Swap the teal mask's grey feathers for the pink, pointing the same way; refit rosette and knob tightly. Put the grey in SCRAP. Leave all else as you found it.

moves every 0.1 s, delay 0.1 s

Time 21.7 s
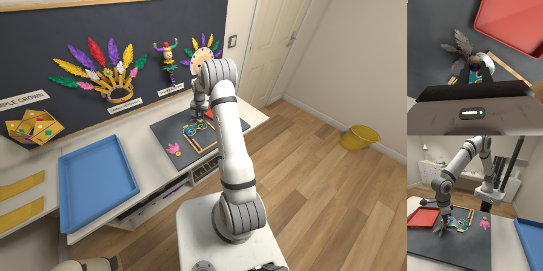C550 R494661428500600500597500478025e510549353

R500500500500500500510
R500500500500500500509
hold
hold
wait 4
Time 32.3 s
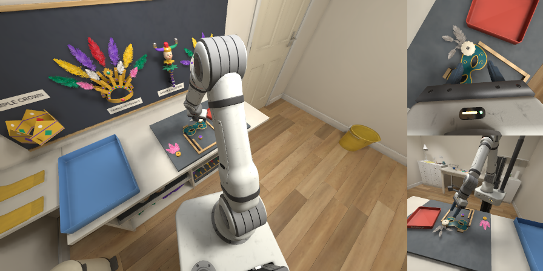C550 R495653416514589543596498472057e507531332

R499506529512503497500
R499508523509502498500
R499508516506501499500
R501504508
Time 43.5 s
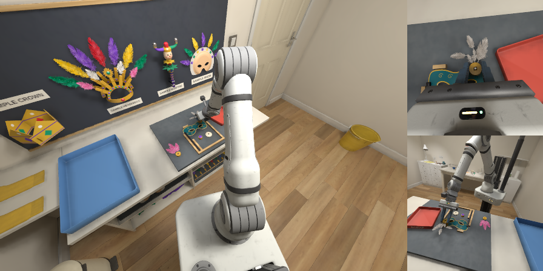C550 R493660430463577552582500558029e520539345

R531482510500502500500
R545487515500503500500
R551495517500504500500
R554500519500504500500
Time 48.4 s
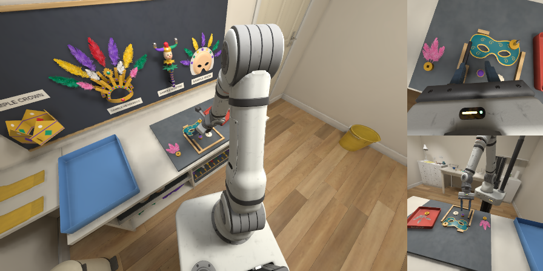C550 R487653390454582532555499583045e521525326

R464501458498489499500
R463505458498490499500
R465510461499491499500
R470516466499493499500
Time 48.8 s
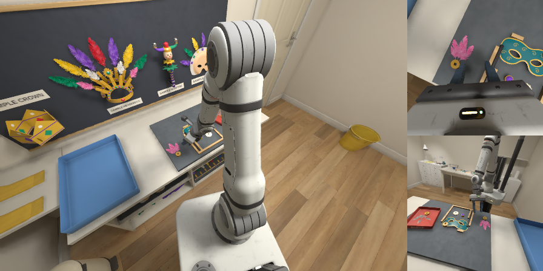C550 R471655373451584524543499591045e514522320

R476518472499494500500
R483516480499496500500
R488513486499497500500
R494507493
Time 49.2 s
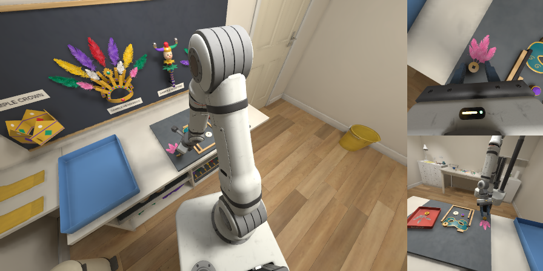C550 R462662362450585519536500593045e506525321

R498503498
hold
R500500500
hold
hold
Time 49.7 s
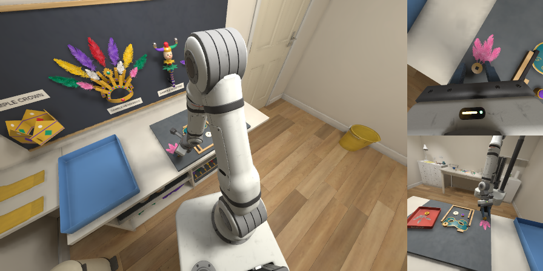C550 R461663361450585519535500594045e504526322

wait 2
R500506501
R500513502500501500500
R500514503
R500509502500501500500
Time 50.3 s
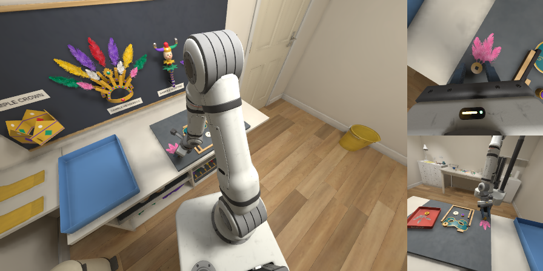C550 R461666361450585519535500594045e503528325

R500505501
R500504500
hold
hold
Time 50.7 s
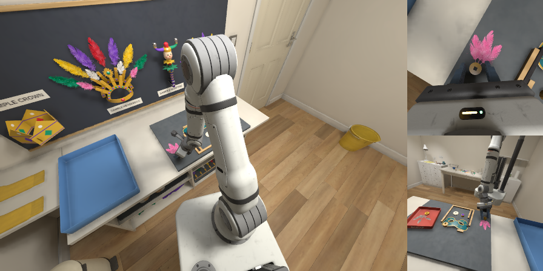C550 R461669362450585519536500593045e502530328

hold
R500500500500500500480
hold
hold
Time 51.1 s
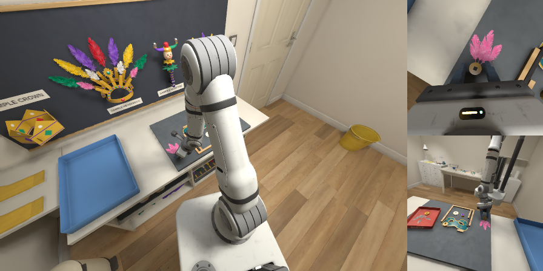C550 R461669362450585519536500593041e501530328

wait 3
R500500500500500500495
hold
hold
R500496500
R500490500
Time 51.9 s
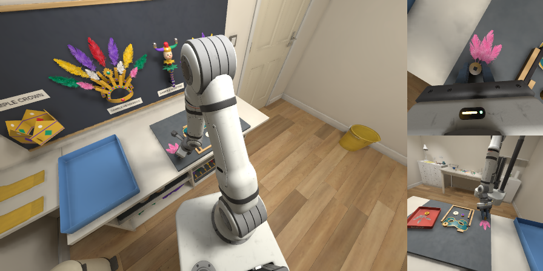C550 R461669362450585519536500593029e501530328

R502476503
R504464508500501500500
R509461518
R513466528500501500500
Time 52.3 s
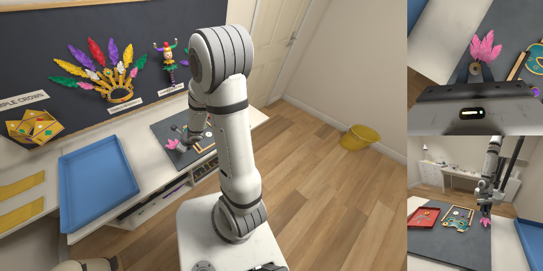C550 R462658364450584520537500593029e506524320

R517478539500502500500
R520489544500502500500
R521497547500502500500
R522499548500502500500
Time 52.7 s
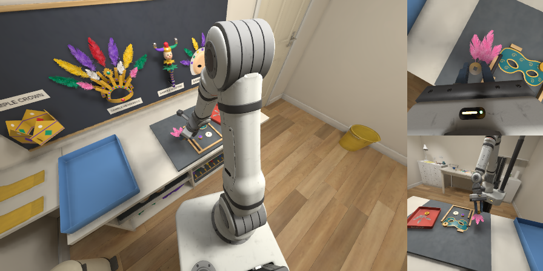C550 R470650381451584520539500592029e513522319

R522500548501502500500
R522500548501503500500
R521500548
R521500547500502500500
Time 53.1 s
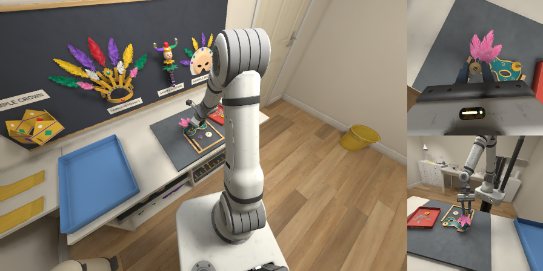C550 R479650401451584522542500591029e517527329

R522502547500502500500
R521505546501502500500
R518509540501502500500
R514512532
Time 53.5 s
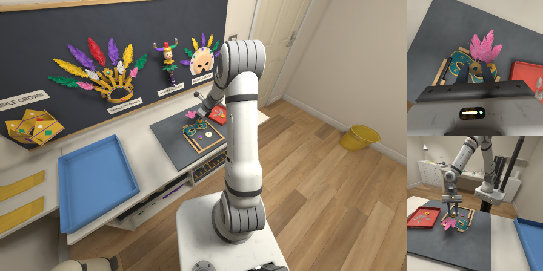C550 R488652420452584524544500590029e521534340

R510513522500501500500
R507511515
R504506508
hold
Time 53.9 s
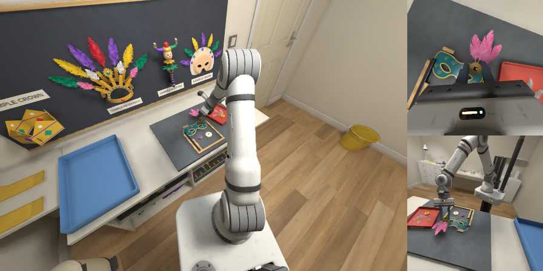C550 R492657429452584524545500589029e523541348

hold
hold
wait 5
R500501500501500500500
R500503499502500501500
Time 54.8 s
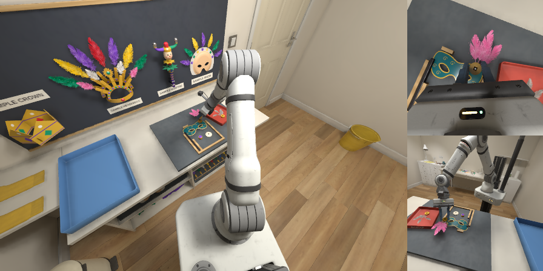C550 R492657429452584524545500589029e523542349

R500506499502500501500
R500508499
R500509500
R500509500
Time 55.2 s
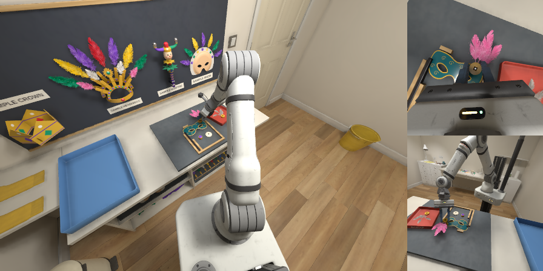C550 R492659429451583526545499589029e524543349

R500507500
R500505500
hold
hold
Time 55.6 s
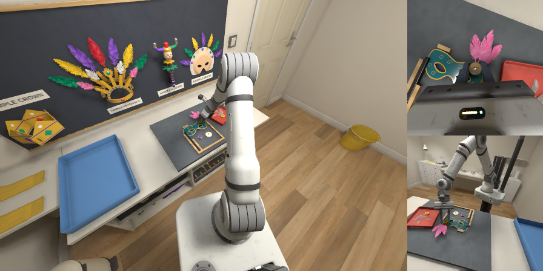C550 R492662429451583526545499589029e523544351

hold
R500504499
R500507500
R500507500
R500505500
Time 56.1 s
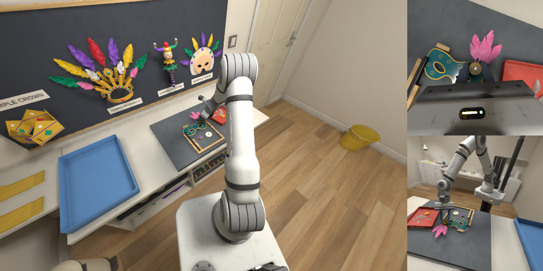C550 R492664429451583526545499589029e523545352

hold
hold
hold
R500499500500500500513
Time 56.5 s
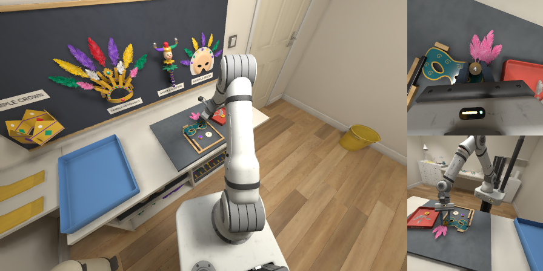C550 R492665429451583526545499589029e523546353

hold
hold
R500500500
R500496500
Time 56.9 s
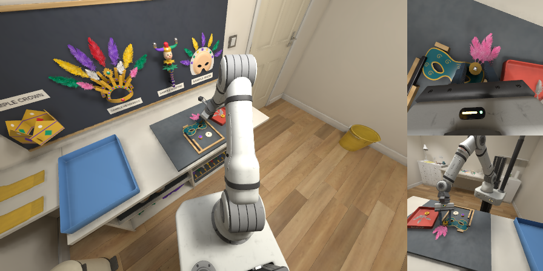C550 R492665429451583526545499589042e523546353

R500489500
R500483500
R500482499
R502482497500504500500
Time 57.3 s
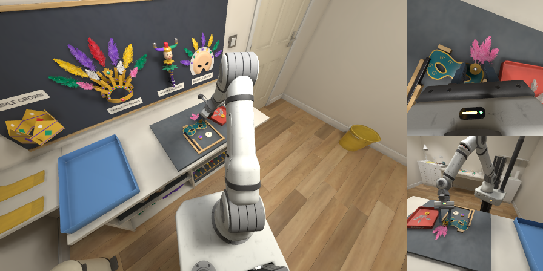C550 R492660429451583526545499589042e523544351

R504482493499511499500
R506484489498516497516
R507489487498518497500
R508493487498519498500
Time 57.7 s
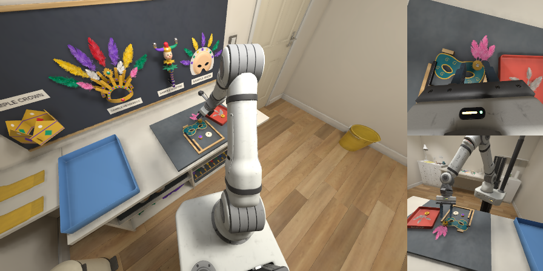C550 R494653426458585532559499581045e523537344

R509496487498519498500
R508497487498519498500
R508498487499518499500
R508499487500518499500
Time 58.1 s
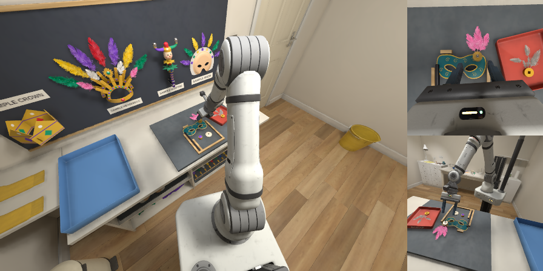C550 R497652420470587540579499561058e521532336

R508500487500519499500
R507500487500519499500
R507500487501519500500
R508501487502518500500
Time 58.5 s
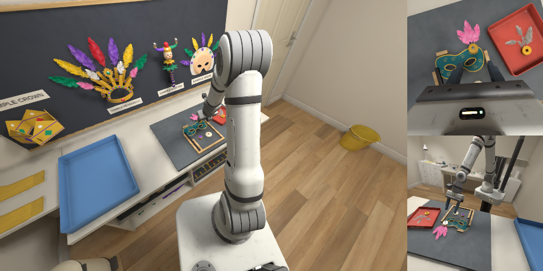C550 R500652415483587546593498538058e519528331

R509502486502518500500
R508503486503518500500
R508504487504519500500
R508506487504518501500
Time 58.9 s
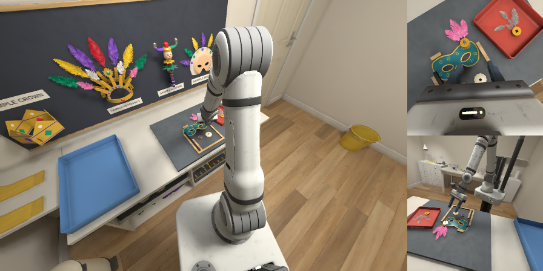C550 R504652409498585553600497508058e516526327

R508509486504518501500
R508512486504518501500
R508515487505519501500
R507517489505517500500
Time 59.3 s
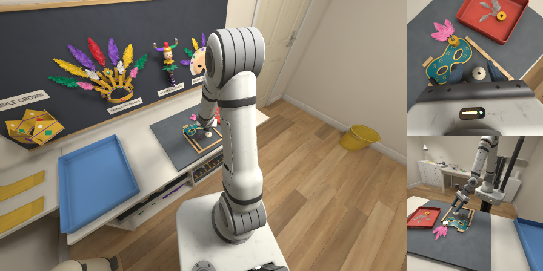C550 R508657403512581557598499481058e513527328

R505519491504514500500
R503514495503509500500
R502507498
hold
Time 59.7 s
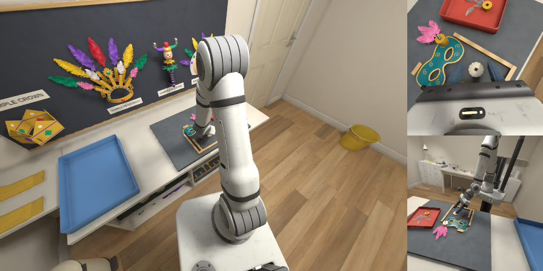C550 R509663401520579559595500467058e509530332

hold
hold
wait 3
R500507500
R500514500
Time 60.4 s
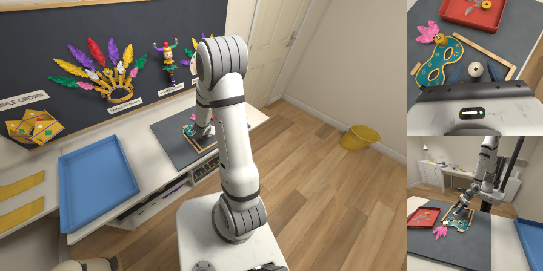C550 R509663401520578559595500468058e509531332

R500514501
R500510501
R500506500
R500504500
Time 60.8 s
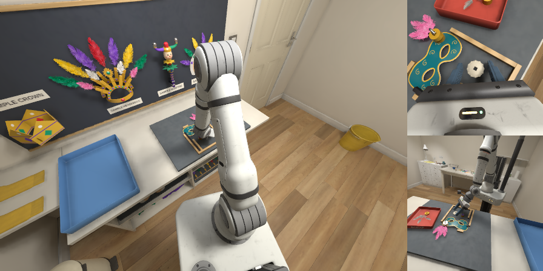C550 R509669401520579559595500468058e507535337

hold
R500500500
R500500500500500500478
hold
hold
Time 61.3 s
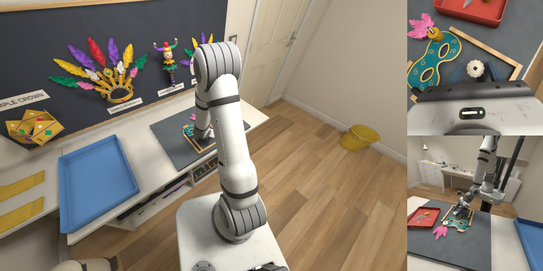C550 R509669401520579559595500468058e507535338

hold
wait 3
R500499500500500500494
hold
hold
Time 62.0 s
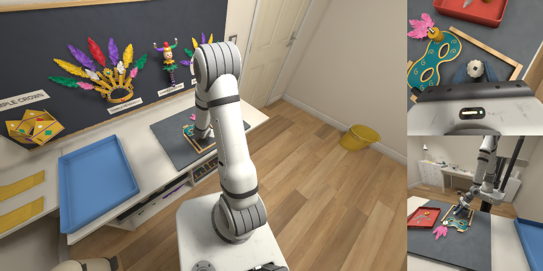C550 R509669401520579558595500468040e507535338

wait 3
R500496500
R500490500
R498477503
R495465508500501500500
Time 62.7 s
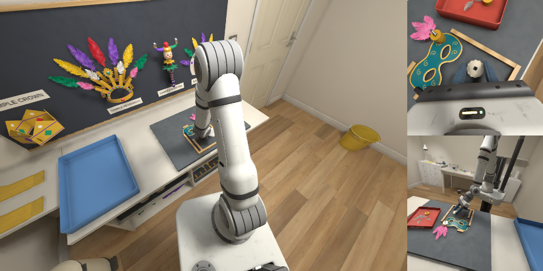C550 R509664401520579559595500468040e508532334

R489464520
R484472532500501500500
R479485542500501500500
R477495544500501500500
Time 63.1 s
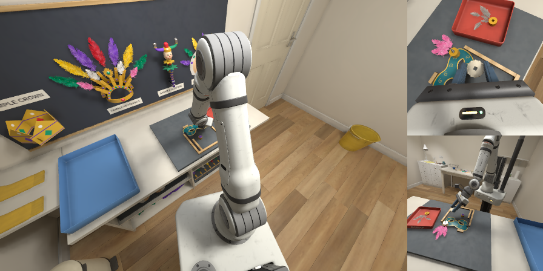C550 R504653411521579558594500466040e509528329

R479503539500501500500
R483506532
R488508523
R493509515
